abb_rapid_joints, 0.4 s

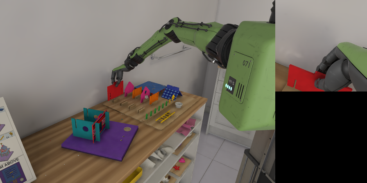R joints -55 99 57 16 144, 408 -717 1000, 21 16 -96, 70 -71 3, 0, tips 15 39 124, 24 53 125, 6 54 125, -10 42 57. Torso joints 794. Base. Camera 421 415 1439, -12 -91 -39, -99 12 3
MoveAbsJ [-54.8,99.4,56.6,15.6,144.2], vmax, fine, tool0;
g_MoveTo 0.0;
Set_thumb [15.3,39.0,123.9];
Set_index [24.0,53.3,125.4];
Set_middle [6.5,54.1,125.0];
Set_ring [-9.9,41.7,56.7];
Set_torso [793.6];
Set_base [0.0,0.0,0.0];

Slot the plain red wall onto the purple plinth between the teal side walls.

MoveAbsJ [-54.7,99.4,56.5,15.9,144.3], vmax, fine, tool0;
Set_thumb [16.3,49.0,120.5];
Set_index [22.6,47.9,123.4];
Set_middle [6.1,49.7,123.0];
Set_ring [-9.9,42.5,55.9];
Set_torso [841.3];
